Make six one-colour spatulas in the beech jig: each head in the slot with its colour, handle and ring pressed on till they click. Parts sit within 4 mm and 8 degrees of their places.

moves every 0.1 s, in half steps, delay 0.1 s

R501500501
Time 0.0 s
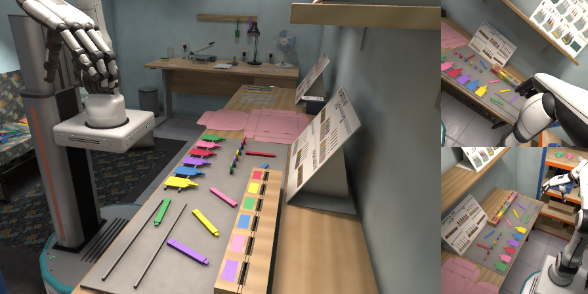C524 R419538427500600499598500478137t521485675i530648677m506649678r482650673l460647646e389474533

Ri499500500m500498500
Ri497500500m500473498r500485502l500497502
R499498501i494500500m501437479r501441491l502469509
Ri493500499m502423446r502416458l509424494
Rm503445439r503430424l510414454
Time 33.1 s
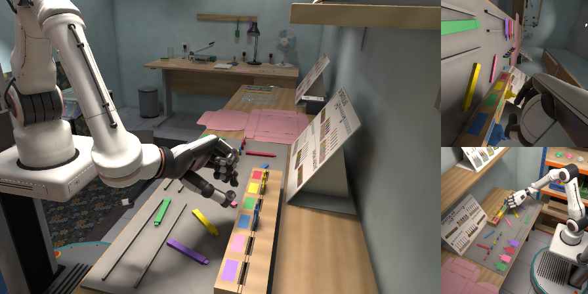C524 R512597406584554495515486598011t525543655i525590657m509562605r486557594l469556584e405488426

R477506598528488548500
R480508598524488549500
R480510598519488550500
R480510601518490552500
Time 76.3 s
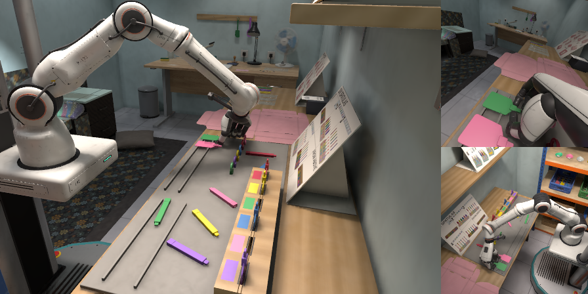C524 R505625539467594509524500597002t524549655i526583658m509562605r486557594l470556584e440509478

Rt502516491i503485490m500499495l501500496
Rt502517492i503484491r500500496
Rt502517493i503483492m500500495r500500496l501501496
Rm500500495r500500496
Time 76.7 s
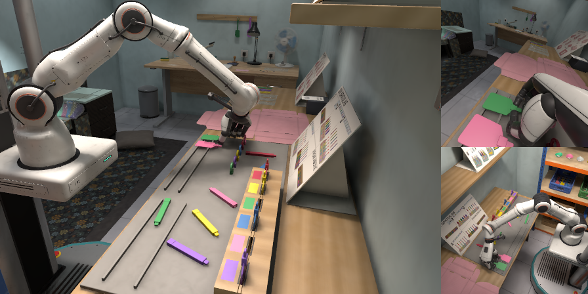C524 R505625539467594509524500597000t524551653i526581655m509561601r486557589l470556581e440509478

Rt503517493r500501496l500501497
Rm500500496r500501496l500501497
Rm500500496r499501496l500501497
hold
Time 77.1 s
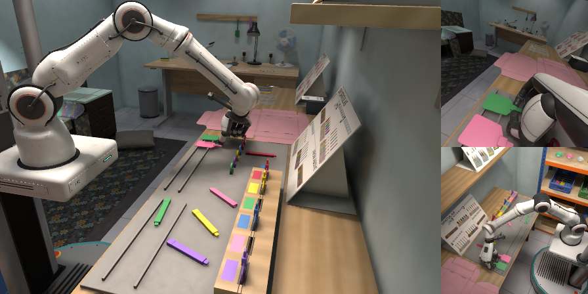C524 R505625539467594509524500597000t524551653i526581656m509561595r486558584l470558576e440509478

R496496498m500501497r499501497l500501497
R496492498
R499484499
R499476499m500502498r500502498l500501499
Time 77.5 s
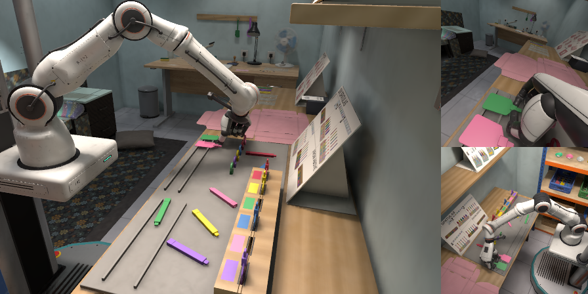C524 R505624539467594509524500597000t524551653i526581656m509562591r486559581l469559573e439508478

R499462496499500499500
R496450490495500494500
R495434480489500488500
R491426470482500481500
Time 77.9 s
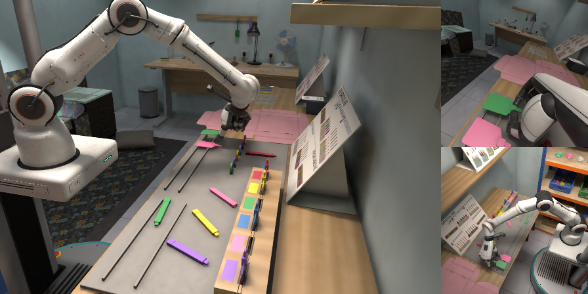C524 R505616537470595506525502597001t524551653i526581656m509564589r486560580l469560572e433501477

R492418459474502472500
R488418449469502466500
R485418440469502461500
R485416434469502455500
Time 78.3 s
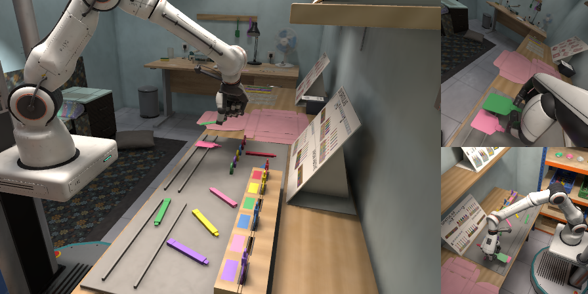C524 R504601528488599491528512595001t524551653i526581656m509564589r486560579l469560572e418489474

R485416432469502452500
R485420432472502452500
R488426426476504451500
R491434420479504451500
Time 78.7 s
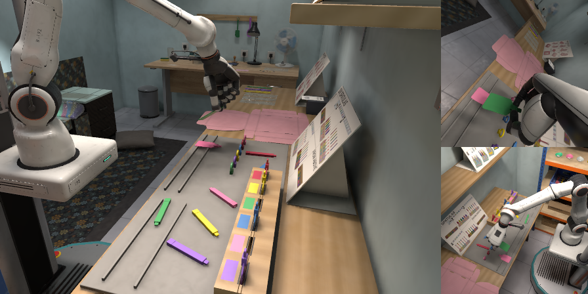C524 R503581511526591469538520590001t524551653i526581656m509564589r486560579l469560572e385475465

R497448418483502453500
R502456411485500454500
R508468403486500456500
R512476401489500459500
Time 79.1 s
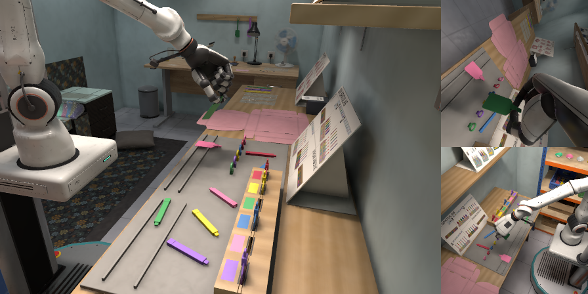C524 R504570494552576460545516588001t524551653i526581656m509564589r486560579l469560572e369474459

R510486425490500471500
R506490448492500483500
R507492458493502487500
R507492458495502488500
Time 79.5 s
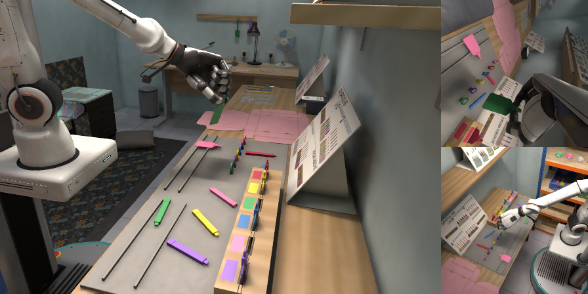C524 R507565479568559456548510587001t524551653i526581656m509564589r486560579l469560572e360475457

R507492455493502487500
R507492455495502486500
R511490432492502480500
R517488407491502473500
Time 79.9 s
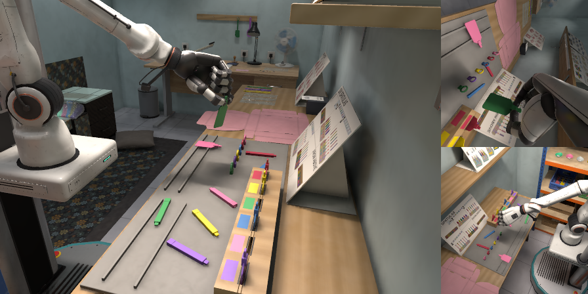C524 R509563469574549453550508586001t524551653i526581656m509564589r486560579l469560572e358475459

R520494399492500474500
R523504396494498479500t503516493i504484490r500501500
R530516398498494486500
R533528401500492492500
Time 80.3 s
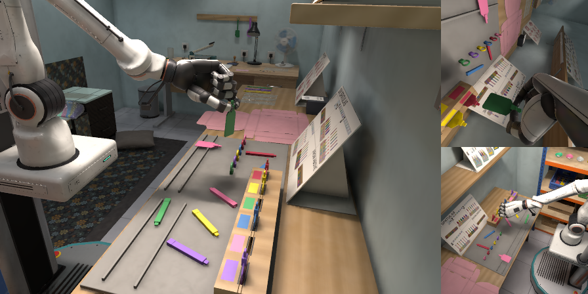C524 R514561450581535452549504587001t524551653i526581656m509564589r486560579l469560572e363474461

R535536402504490496500
R536544404507488499500
R537548405507484499500
R536548409507480499500t504516493i498483490
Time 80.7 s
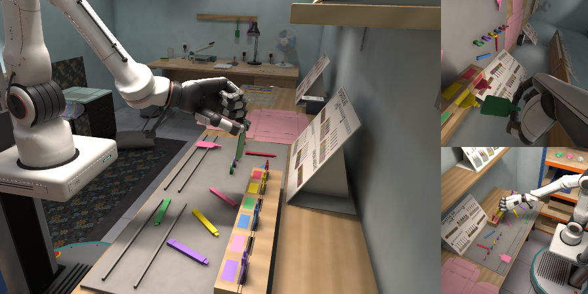C524 R522569430586533462541499591000t524551653i531581656m509564589r486561580l469560572e384475454

R530546418508480500500
R524544429506482500500
R517536448503486500500
R511528465501490499500
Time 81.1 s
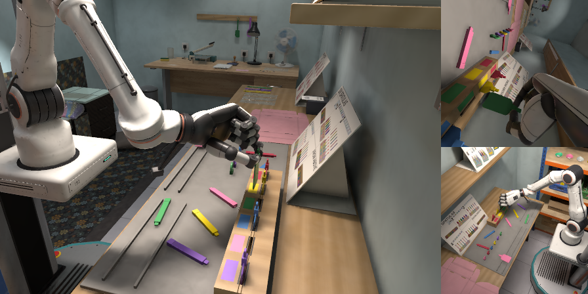C524 R529580412591535478526494596001t525551654i526581656m509564589r486561580l469560572e403483437

R506520480
R502512493
R500502500
R499500501499500501500
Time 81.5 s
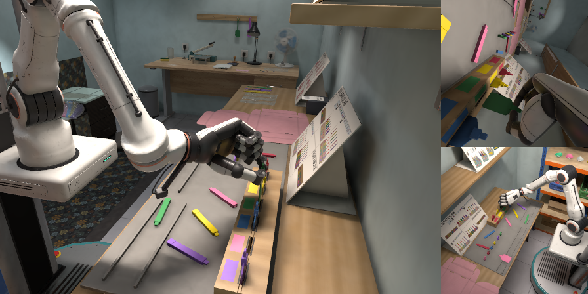C524 R531585407592535483521493598001t525551654i526581656m509564589r486561580l469560572e409488431

hold
hold
hold
R497502500499500499500
R497506500497500500500
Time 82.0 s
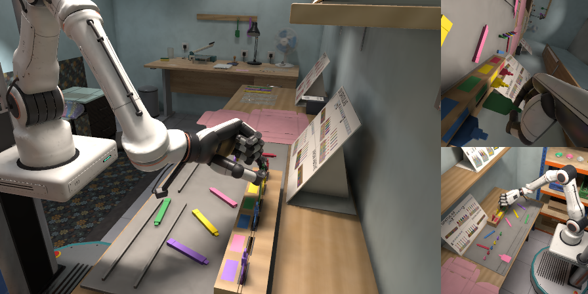C524 R531586407592535483521493598001t525551654i526581656m509564589r486561580l469560572e409488431

R497510500496500501500
R499512501496500501500
R497512500497500500500
R497508500
